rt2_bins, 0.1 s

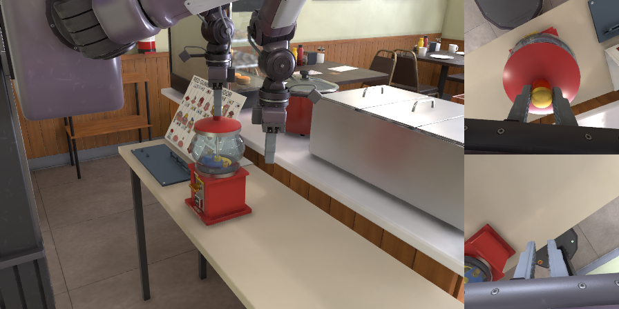R 428 -175 266, -4 -1 -100, -52 -85 3, 16. L 429 71 310, 0 0 -100, 50 87 0, 29. Base. Camera -65 -845 618, 47 79 -39, 86 -50 1

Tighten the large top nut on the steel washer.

0 128 128 128 128 128 128 218 128 128 128 128 128 128 255 128 128 128
